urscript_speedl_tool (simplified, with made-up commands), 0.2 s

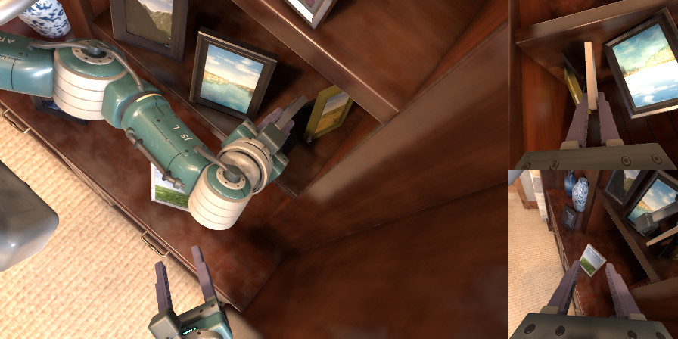R -6 597 39, -19 64 74, 89 -20 41, 45. L 140 559 257, 46 57 68, -74 -18 64, 14. Camera 1048, 16 94 29, 99 -17 0

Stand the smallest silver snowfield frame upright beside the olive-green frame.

right: speedl(in_tool([0.000, 0.000, 0.000, 0.00, 0.00, 0.00]), a=5)
right: rq_move(112)
left: speedl(in_tool([0.000, 0.003, 0.004, -0.03, 0.00, 0.03]), a=5)
left: rq_move(255)
